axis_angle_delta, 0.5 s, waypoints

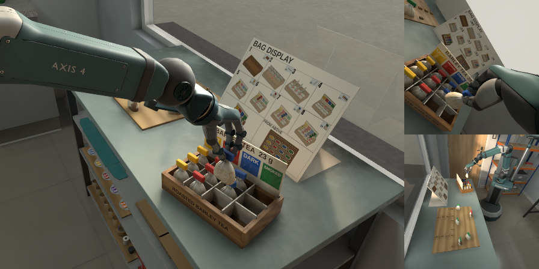R 336 -457 208, -8 -19 -98, 68 -73 9, 8, tips 15 36 124, 21 58 125, 4 60 125. Base. Camera -222 -357 642, 82 -7 -57, -5 -100 5

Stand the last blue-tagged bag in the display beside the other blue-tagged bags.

position: 0.3 0.4 -5.9; rotation: 0.40 -0.83 -0.39 0.8; gripper: 0.0; thumb: 0.0 0.3 -0.1; index: 0.0 -0.3 -0.1; middle: 0.0 0.0 0.0
base: 0.0 0.0 0.0
